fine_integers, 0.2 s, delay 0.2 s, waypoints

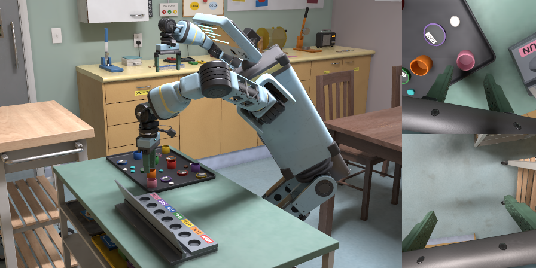R 523 -343 335, 1 0 -100, 76 64 1, 110. L 507 356 85, 1 1 -100, 18 98 1, 50. Base. Camera 223 1935 702, 6 -95 -29, -100 -6 0
52338,-34280,33463,13217,28445,86,11000,50659,35573,8505,2807,31223,130,4999,0,0,0

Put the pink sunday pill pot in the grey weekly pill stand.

52366,-34158,33489,13086,28514,66,11000,50205,34949,6254,2789,31226,124,4999,-2,1,1
